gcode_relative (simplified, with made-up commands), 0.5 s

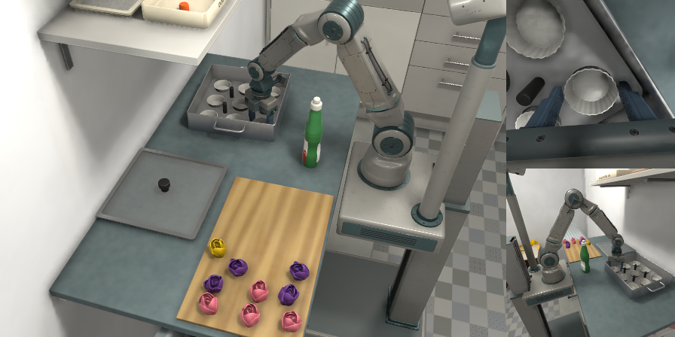R 490 -109 1007, 1 0 -100, -86 51 0, 71. Base. Camera 157 1192 2118, 19 -68 -70, -96 -26 0

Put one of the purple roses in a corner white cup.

G91 G1 X-1.1 Y5.8 Z52.2
